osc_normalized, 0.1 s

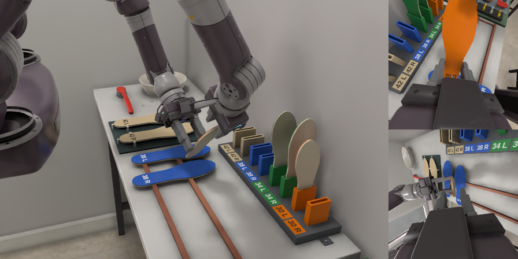R 487 -67 204, 9 66 -74, 19 -74 -64, 34. L 472 29 109, 21 -74 -64, -97 -26 -1, 41. Base. Camera 169 -790 598, 30 84 -46, 94 -34 0

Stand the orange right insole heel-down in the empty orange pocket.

[0.005, 0.038, -0.043, 0.002, -0.005, -0.005, 0.28, 0.000, 0.000, 0.000, 0.000, 0.000, 0.000, 0.24, 0.000, 0.000, 0.000]
